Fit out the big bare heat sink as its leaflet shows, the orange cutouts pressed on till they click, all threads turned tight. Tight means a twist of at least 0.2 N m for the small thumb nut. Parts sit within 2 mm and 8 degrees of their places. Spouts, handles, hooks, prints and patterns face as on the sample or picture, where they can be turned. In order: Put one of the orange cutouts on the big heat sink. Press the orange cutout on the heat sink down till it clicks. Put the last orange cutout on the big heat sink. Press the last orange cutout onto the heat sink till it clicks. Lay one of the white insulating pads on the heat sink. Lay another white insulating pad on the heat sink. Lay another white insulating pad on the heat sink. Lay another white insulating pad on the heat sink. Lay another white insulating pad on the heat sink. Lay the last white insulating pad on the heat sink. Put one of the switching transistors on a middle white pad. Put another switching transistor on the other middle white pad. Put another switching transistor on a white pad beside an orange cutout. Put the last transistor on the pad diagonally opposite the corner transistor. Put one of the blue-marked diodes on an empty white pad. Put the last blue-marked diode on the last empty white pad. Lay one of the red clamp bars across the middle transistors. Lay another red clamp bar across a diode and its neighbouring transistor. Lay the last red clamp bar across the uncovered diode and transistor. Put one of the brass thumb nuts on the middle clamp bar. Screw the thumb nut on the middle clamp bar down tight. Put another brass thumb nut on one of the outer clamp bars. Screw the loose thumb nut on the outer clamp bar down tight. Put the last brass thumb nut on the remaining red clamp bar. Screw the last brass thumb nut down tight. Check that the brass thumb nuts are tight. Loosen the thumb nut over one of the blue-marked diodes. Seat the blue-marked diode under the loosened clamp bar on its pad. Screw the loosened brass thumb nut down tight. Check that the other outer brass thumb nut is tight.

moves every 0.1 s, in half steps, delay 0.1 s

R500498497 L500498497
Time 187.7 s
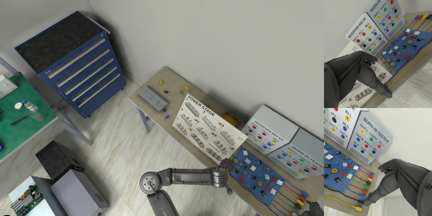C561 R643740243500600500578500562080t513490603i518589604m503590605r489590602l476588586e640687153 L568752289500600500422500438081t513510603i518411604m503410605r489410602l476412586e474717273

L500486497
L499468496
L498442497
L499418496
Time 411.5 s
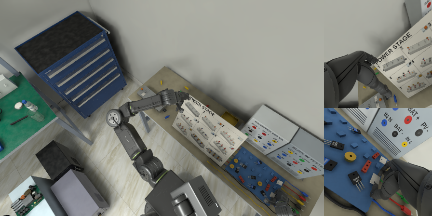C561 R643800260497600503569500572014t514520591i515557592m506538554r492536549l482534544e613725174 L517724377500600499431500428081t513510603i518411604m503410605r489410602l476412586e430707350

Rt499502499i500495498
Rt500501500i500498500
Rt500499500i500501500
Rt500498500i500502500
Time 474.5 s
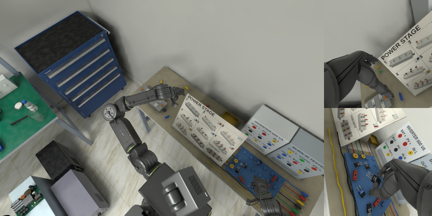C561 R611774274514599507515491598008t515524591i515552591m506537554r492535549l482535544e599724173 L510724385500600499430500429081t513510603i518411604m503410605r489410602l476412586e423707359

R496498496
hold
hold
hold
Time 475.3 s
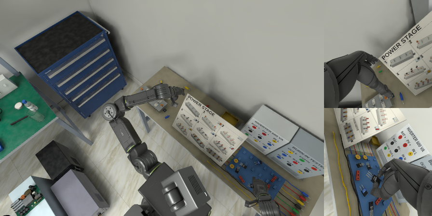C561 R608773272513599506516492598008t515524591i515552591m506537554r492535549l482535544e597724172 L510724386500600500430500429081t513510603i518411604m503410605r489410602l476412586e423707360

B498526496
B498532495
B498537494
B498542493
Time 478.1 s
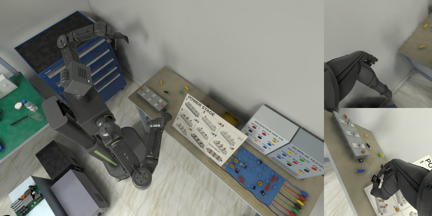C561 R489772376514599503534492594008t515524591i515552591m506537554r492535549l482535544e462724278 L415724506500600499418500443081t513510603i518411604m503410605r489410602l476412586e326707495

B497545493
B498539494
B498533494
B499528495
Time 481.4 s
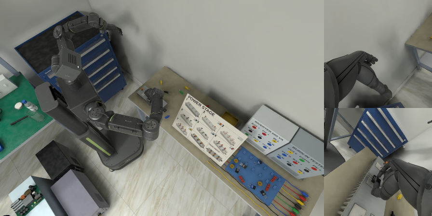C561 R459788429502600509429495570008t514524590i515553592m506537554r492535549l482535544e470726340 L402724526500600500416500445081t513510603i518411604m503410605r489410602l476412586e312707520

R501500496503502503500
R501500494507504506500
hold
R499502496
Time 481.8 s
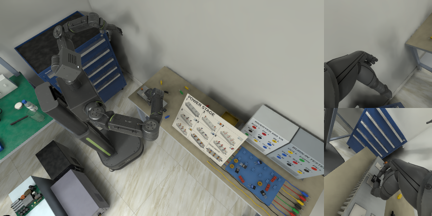C561 R460788429501599510430493571008t515524590i515553592m506537554r492535549l482535544e470727339 L402724526500600499416500445081t513510603i518411604m503410605r489410602l476412586e312707520

R499504498
R498506500t500503499i501495498
R498506500
hold
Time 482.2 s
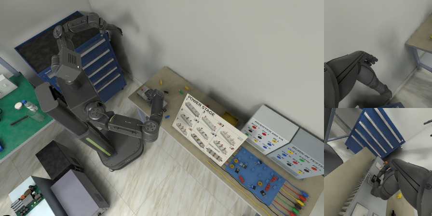C561 R460789429500599512430491571008t515524590i515553592m506537554r492535549l482535544e470728338 L402724526500600500416500445081t513510603i518411604m503410605r489410602l476412586e312707520

R499502498
hold
hold
hold
R499504498500496500500
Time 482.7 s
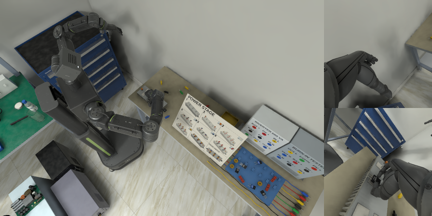C561 R460790429500599512430491571008t515524591i515552592m506537554r492535549l482535544e470728338 L402724526500600500416500445081t513510603i518411604m503410605r489410602l476412586e312707520

R499508498500492500500
R499508498
R500506498
R500504498
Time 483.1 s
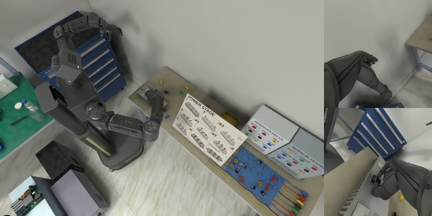C561 R460791429499599512428491569008t514524591i515552592m506537554r492535549l482535544e470729339 L402724526500600500416500445081t513510603i518411604m503410605r489410602l476412586e312707520

Rt500502499i501496498
Rt500501500i500499500
Rt500499500i500501500
Rt500498500
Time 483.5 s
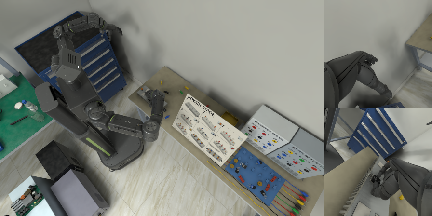C561 R460791429499599512428491569008t514524591i515552592m506537554r492535549l482535544e470729339 L402724526500600500416500445081t513510603i518411604m503410605r489410602l476412586e312707520

Rt500497500i500502500
Rt500497500i500503500
Rt499497500i499506500m500500501r500500501l500500501
Rt500499500i499504499m500499504r500499504l500500502
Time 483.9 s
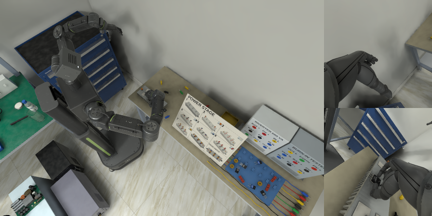C561 R460792429499599512428491569013t514521590i515555592m506537554r492535549l482535544e470729339 L402724526500600500416500445081t513510603i518411604m503410605r489410602l476412586e312707520

Rm500499506l500498504
Rm500500505r500500503
R499498498m500500504r500500502l500500502
R499492498r500500502l501500501
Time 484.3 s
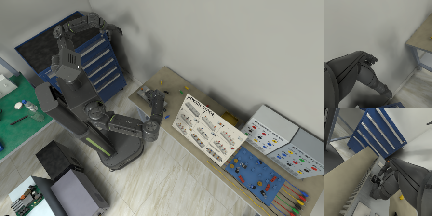C561 R460792429499599512428491569014t514520590i514558591m506536560r492535553l482533548e470729339 L402724526500600500416500445081t513510603i518411604m503410605r489410602l476412586e312707520

R498484500l501500501
R498468500r500500501l501499502e501484502
R498454500r500500501e501474496
R497446497l500500501
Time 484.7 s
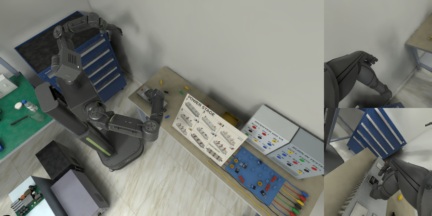C561 R460788429499599512428491569014t514520590i514558591m506536562r492534554l482533549e470728339 L402724526500600500416500445081t513510603i518411604m503410605r489410602l476412586e312707520

R491448494r500499501
R482456487
R476466482
R463478474
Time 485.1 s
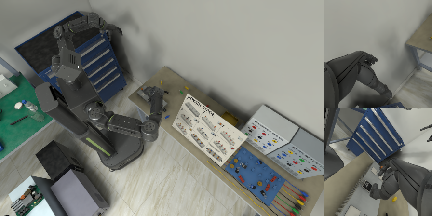C561 R458780428499599512428491569014t514520590i514558591m506536562r492534556l482533550e470724337 L402724526500600499416500446081t513510603i518411604m503410605r489410602l476412586e312707520

R454488470
R447494464
R447498464
R463500474
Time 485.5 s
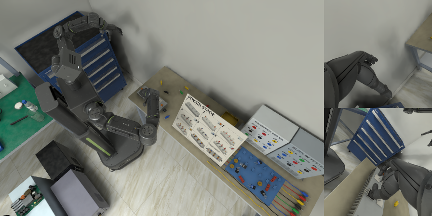C561 R451778423499599512428491569014t514520590i514558591m506536562r492533556l482533550e468723332 L402724526500600499416500446081t513510603i518411604m503410605r489410602l476412586e312707520

R479500487
hold
hold
hold
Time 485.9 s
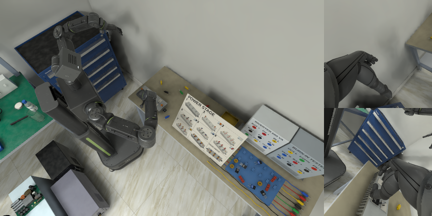C561 R447778421499599512428491569014t514520590i514558591m506536562r492533556l482533550e466723329 L402724526500600499416500445081t513510603i518411604m503410605r489410602l476412586e312707520

hold
B500497500
B500492501
B501486502
B502480503
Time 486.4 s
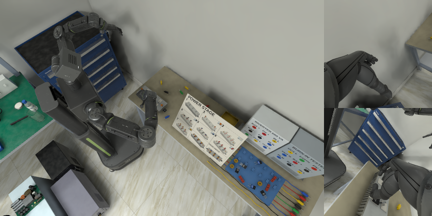C561 R447778420499599512428491569014t514520590i514558591m506536562r492533556l482533550e467723328 L402724526500600499416500445081t513510603i518411604m503410605r489410602l476412586e312707519

B502474504
B502468505
B502463506
B503458506
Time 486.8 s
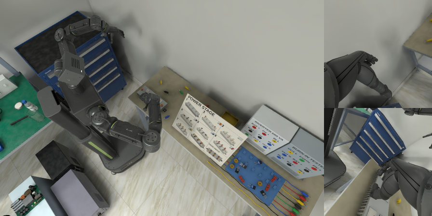C561 R453778413499599512427491568014t514520590i514558591m506536562r492533556l482533550e474723321 L407724518500600499417499445081t513510603i518411604m503410605r489410602l476412586e317707510

B503453507
B504448508
B504443509
B504439509
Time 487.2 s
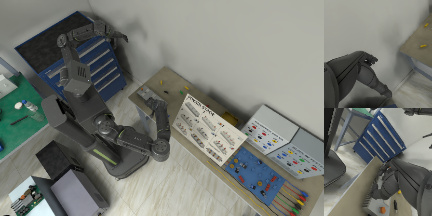C561 R464778400499599512426491566014t514520590i514558591m506536562r492533556l482533550e486723309 L416724504500600499418500443081t513510603i518411604m503410605r489410602l476412586e326707495

B504436509
B505433510
B505429510
B505426511
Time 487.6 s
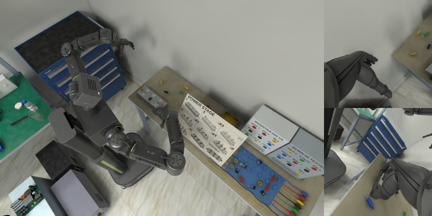C561 R480778382498599512424491564014t514520590i514558591m506536562r492533556l482533550e504723292 L429724485500600500419500441081t513510603i518411604m503410605r489410602l476412586e339707473

B505425511
B506424512
B506422512
B506421512
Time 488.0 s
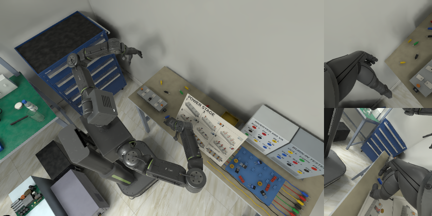C561 R499778362498599512422491562014t514520590i514558591m506536562r492533556l482533550e526723272 L445724463500600500421500438081t513510603i518411604m503410605r489410602l476412586e355707449

B505421512
B505421512
B506421511
B506423511
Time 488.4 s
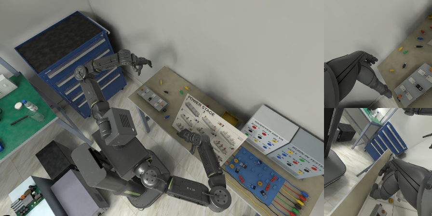C561 R520778341498599512420491559014t514520590i514558591m506536562r492533556l482533550e550723252 L462724440500600499424500436081t513510603i518411604m503410605r489410602l476412586e373707423

B506425511
B505427511
B505429511
B504432510
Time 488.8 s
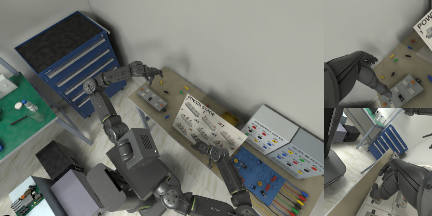C561 R538778324497599512418491557014t514520590i514558591m506536562r492533556l482533550e574723234 L478724422500600500425500433081t513510603i518411604m503410605r489410602l476412586e391707399

B504435510
B504439509
B504443509
B504447508
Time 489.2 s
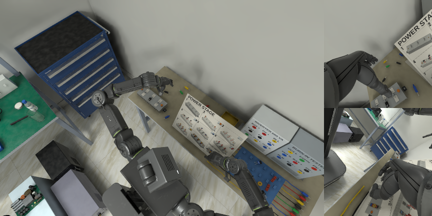C561 R556778307497599512417491555014t514520590i514558591m506536562r492533556l482533550e594723219 L493724403500600500427500431081t513510603i518411604m503410605r489410602l476412586e407707378

B504452507
B503457506
B502462506
B502467505
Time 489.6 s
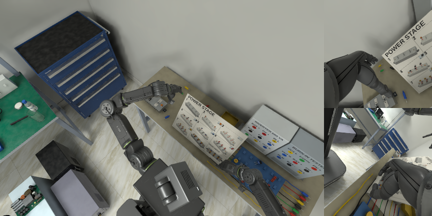C561 R573778294496599512415491553014t514520590i514558591m506536562r492533556l482533550e610723208 L508724388500600500429500430081t513510603i518411604m503410605r489410602l476412586e420707364

B502473504
B502479503
B501485502
B500491501
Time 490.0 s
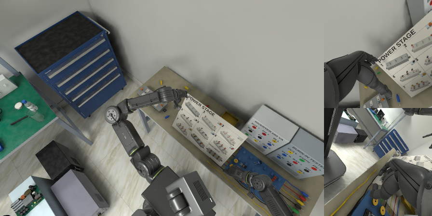C561 R581778287496599512415491552014t514520590i514558591m506536562r492533556l482533550e619723202 L515724380500600500430500429081t513510603i518411604m503410605r489410602l476412586e427707355

hold
hold
hold
hold
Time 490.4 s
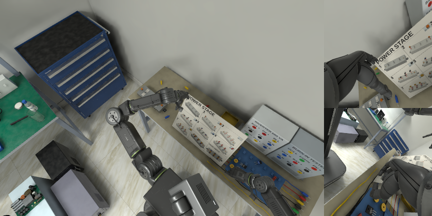C561 R582778286496599511415491551014t514520590i514558591m506536562r492533556l482533550e621723200 L516724379500600500430500429081t513510603i518411604m503410605r489410602l476412586e429707353

hold
hold
hold
hold
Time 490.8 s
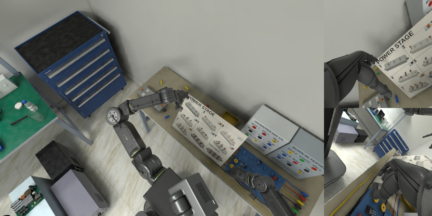C561 R582778286496599511415491551014t514520590i514558591m506536562r492533556l482533550e621723201 L516724379500600499430500429081t513510603i518411604m503410605r489410602l476412586e429707353

R509508504501494498500t500499500i500501500
R522520513500488496500t499497500i499503500
R541538525499478493500
R557550535500470491500i500502500
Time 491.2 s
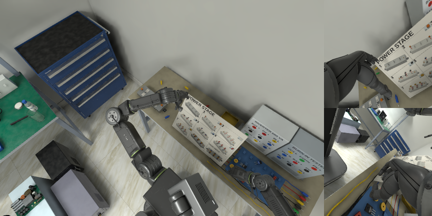C561 R584780287497599511413492548017t514518590i514560591m506536562r492533556l482533550e621724202 L515724379500600500430500429081t513510603i518411604m503410605r489410602l476412586e429707353

R564556538501464489500
R562554537502466487500
R552546530501472489500
R538534523502480492500
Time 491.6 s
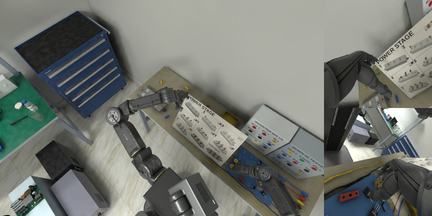C561 R595789294501599511405497530019t513517590i514561591m506536562r492533556l482533550e622728212 L516724379500600500430500429081t513510603i518411604m503410605r489410602l476412586e429707353

R521518512503488495500e500504527
R509506504502494496500
hold
hold
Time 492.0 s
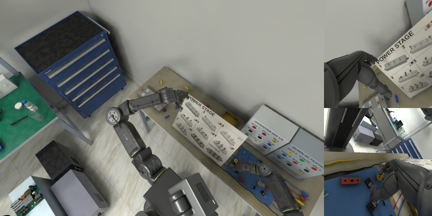C561 R599793296502599512403500523019t513517590i514561591m506536562r492533556l482533550e623730217 L516724379500600499430500429081t513510603i518411604m503410605r489410602l476412586e429707353

hold
R499508497
R499518497
R499528497
R501532498
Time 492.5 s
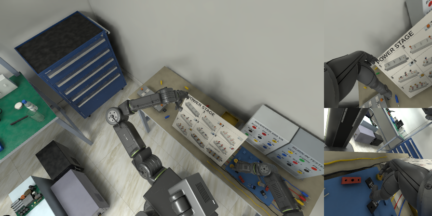C561 R599793296503599512403500523019t513517590i514561591m506536562r492533556l482533550e623730218 L515724379500600499430500429081t513510603i518411604m503410605r489410602l476412586e429707353

R501532498
R499528497
R499520497
R498514499
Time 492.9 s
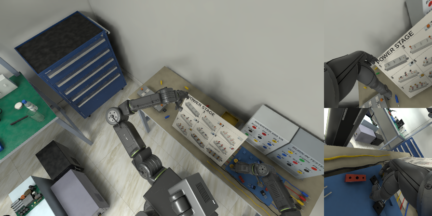C561 R599799296503599512403500523019t513517590i514561591m506536562r492533556l482533550e622733219 L516724379500600499430500429081t513510603i518411604m503410605r489410602l476412586e429707353

hold
hold
hold
Rt501505500i500496501
hold
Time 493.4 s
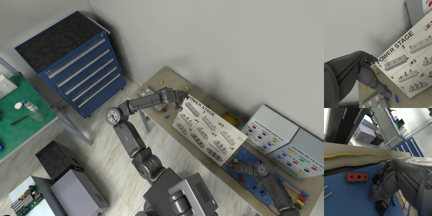C561 R599801296503599512403500523019t513517590i514561591m506536562r492533556l482533550e622734219 L515724379500600499430500429081t513510603i518411604m503410605r489410602l476412586e429707353

Ri501495500
R501502498t500502500i500495500
Ri500495500
Rt500502500i500496501
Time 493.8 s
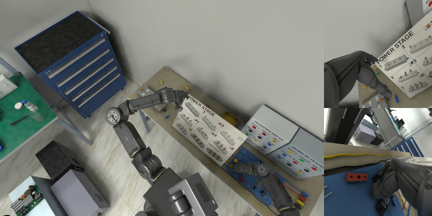C561 R599801296503599512403500523011t514522591i514556591m506536562r492533556l482533550e622734219 L515724379500600499430500429081t513510603i518411604m503410605r489410602l476412586e429707353

Rt500499500i500500501
Rt500501499i500499499r500500499l500500499
Rt500503498i500497498m500500497r500500497l500500498
hold
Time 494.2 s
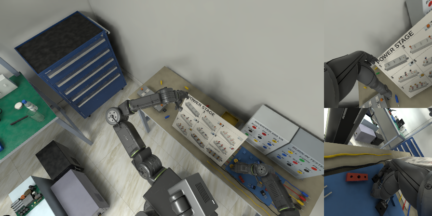C561 R599801296503599512403500523010t514522591i515554591m506536562r492533555l482533550e622734219 L515724379500600499430500429081t513510603i518411604m503410605r489410602l476412586e429707353

Rt501504499i501496500r500500497l501500498
Rm500500497l501500498
Rr500500498
Rm500500497r500500498l500500498
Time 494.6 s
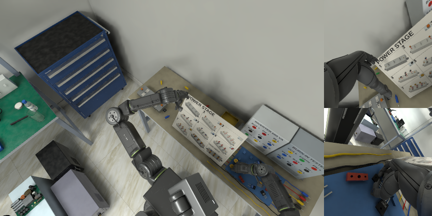C561 R599801297503599512403500523008t514523590i515553591m506536558r492533552l483533547e622734219 L515724379500600499430500429081t513510603i518411604m503410605r489410602l476412586e429707353

hold
R499500497
R499498497i500496499m500501498r500501499l500501499
R499496497
R499490497
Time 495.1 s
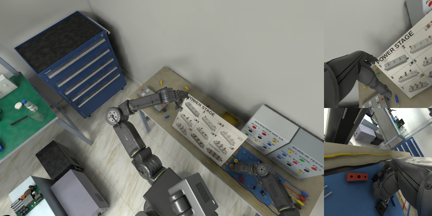C561 R599801296503599512403500523008t514524591i515553591m506537555r492533550l482533545e622734219 L515724379500600499430500429081t513510603i518411604m503410605r489410602l476412586e429707353

R499486497r499501499l500501499
R499474497t500504498i501495498
R499460497e503476499
R499444497
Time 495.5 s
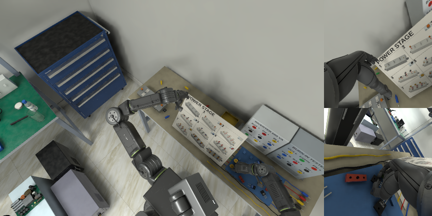C561 R599799296503599512403500523008t515524590i515552592m506537554r491535549l482535544e622733218 L516724379500600499430500429081t513510603i518411604m503410605r489410602l476412586e429707353

R499432497
R493432492
R486438484
R474452472
